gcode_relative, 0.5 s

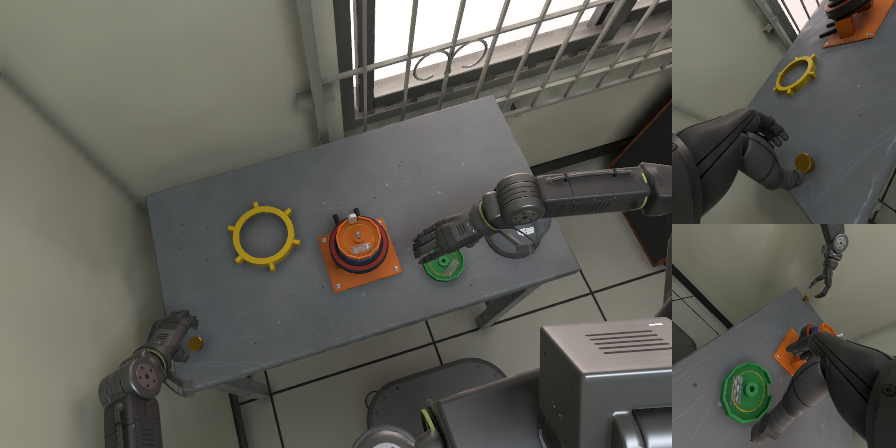R 387 -29 78, 9 4 -100, -4 100 4, 81, tips 13 -18 100, 17 94 102, 3 97 101, -11 97 98, -23 95 81. L 368 501 71, 0 0 -100, -92 39 0, 44, tips 13 -11 104, 18 -68 105, 3 -68 105, -11 -68 102, -23 -70 92. Base. Camera 128 219 1044, 37 -5 -93, -29 -96 -6

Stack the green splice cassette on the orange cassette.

T1 G91 G1 X-0.5 Y-1.0 Z-3.7 A-0.2 B0.3 C0.6 S80.2
T2 G91 G1 X0.0 Y0.0 Z0.0 A0.0 B0.0 C0.0 S44.5
